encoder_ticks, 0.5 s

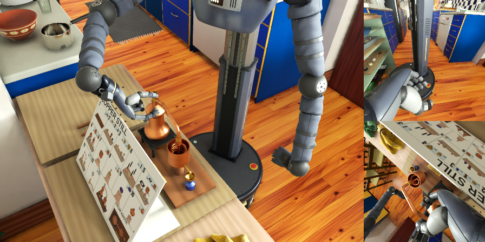R joints 69 25 -80 60 118 -90 57, 500 -55 1079, -81 57 -16, 27 12 -95, 38, tips 15 20 125, 23 73 126, 6 73 125, -10 41 64, -22 40 58. L joints 9 26 -38 27 70 -81 -119, 113 366 654, -58 21 -79, 33 94 1, 37, tips 15 -21 124, 21 -72 126, 4 -73 125, -13 -73 121, -28 -75 109. Torso joints 866. Base. Camera 1127 414 1758, -62 -36 -70, -50 87 0
2831,2334,1141,2729,3389,1029,2700,38,15,20,125,23,73,126,6,73,125,-10,41,64,-22,40,58,2148,2347,1617,2353,2843,1129,690,37,15,-21,124,21,-72,126,4,-73,125,-13,-73,121,-28,-75,109,866,0,0,2048

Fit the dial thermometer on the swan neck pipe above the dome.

2889,2393,1147,2825,3390,1041,2760,39,15,20,125,23,73,126,6,73,125,-10,40,66,-21,39,60,2147,2348,1617,2357,2843,1130,692,37,15,-20,124,21,-73,125,4,-73,125,-13,-73,121,-28,-75,109,866,0,0,2048
